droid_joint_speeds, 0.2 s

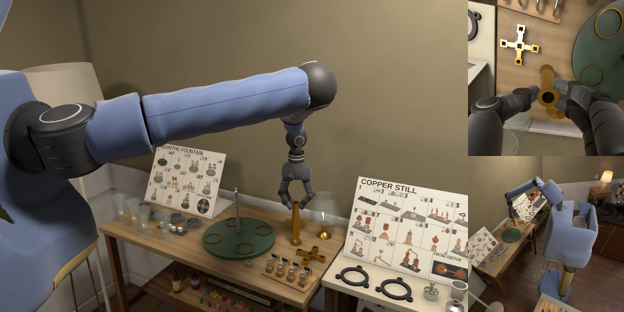R joints 103 55 -125 85 -66 9 37, 794 -560 176, 0 0 -100, 12 99 0, 18, tips 0 -21 176, 15 19 178, -15 21 178. Torso joints 905. Base. Camera -539 -864 891, 87 36 -35, 36 -93 -6

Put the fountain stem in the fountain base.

[0.21, 0.01, -0.02, 0.13, -0.14, 0.05, 0.08, 0.98, 0.000, 0.000, 0.000, 0.000, 0.000, 0.000, 0.000, 0.000, 0.000, 0.000, 0.000, 0.000, 0.00]
